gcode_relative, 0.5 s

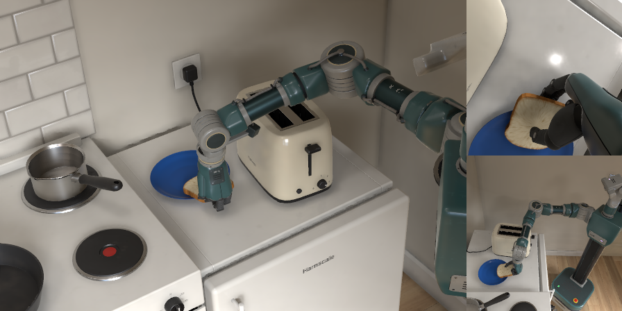R 621 -301 884, 40 -59 -70, -39 58 -71, 43, tips 15 18 124, 24 76 125, 6 75 125, -10 40 66, -21 39 60. Camera 163 1082 2050, 23 -77 -59, -97 -24 -6

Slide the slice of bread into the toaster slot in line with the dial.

G91 G1 X-0.2 Y-0.2 Z0.1 A-0.6 B-0.6 C0.0 S22.8
M100 (thumb) -0.1 12.5 0.0
M100 (index) 0.0 -12.6 0.0
M100 (middle) 0.5 -13.1 0.3
